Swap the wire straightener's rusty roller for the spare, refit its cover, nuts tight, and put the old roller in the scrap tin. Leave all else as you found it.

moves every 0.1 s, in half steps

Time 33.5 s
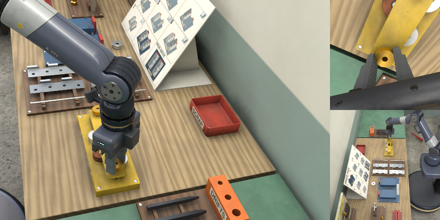C540 R492671397500600500546500589028e423566416

R500472500500508500500
R508470501500542500500
R519474503500578500500
R538480507500596500500
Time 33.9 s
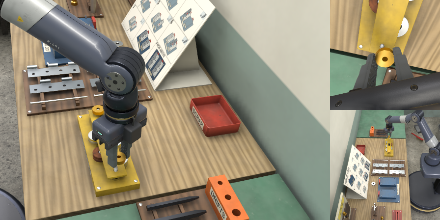C540 R494665397500600500572500570028e423566416

R555488511500598500500
R567498512500598500500
R570508514500596498500
R559528512500598498500
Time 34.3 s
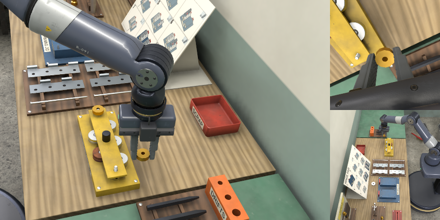C540 R508665400500600500600500503028e431575417

R542548509500598500500
R523560504500598500500
R506562501500600498500
R498548498500598498500
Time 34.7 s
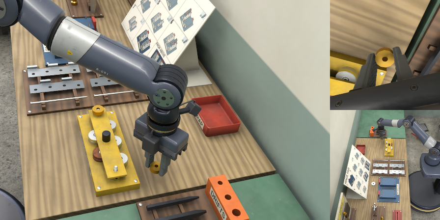C540 R514678402499600500575500433028e438585417

R498536498500592498500
R498526500500566500500
R498516500500534500500
R498506500500514498500
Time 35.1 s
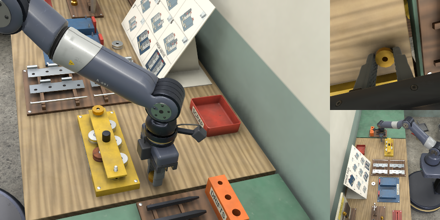C540 R514684401500600500533500406028e440588416

R498502500500504500500
hold
hold
R498498500
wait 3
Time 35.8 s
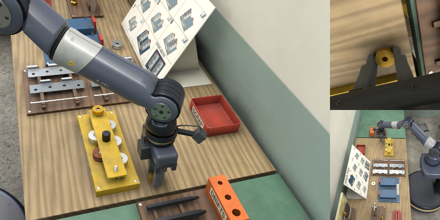C540 R514684401500600500531500405028e440588416

R498498500500500500514
hold
hold
hold
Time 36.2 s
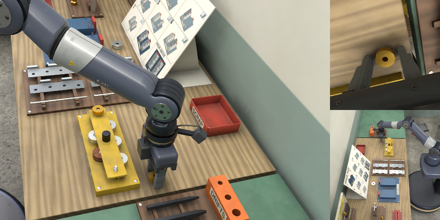C540 R514684401500600500531500405042e440588416

R498498500500502500500
R498484500500516498500
R498464500500536498500
R496440501500562500500
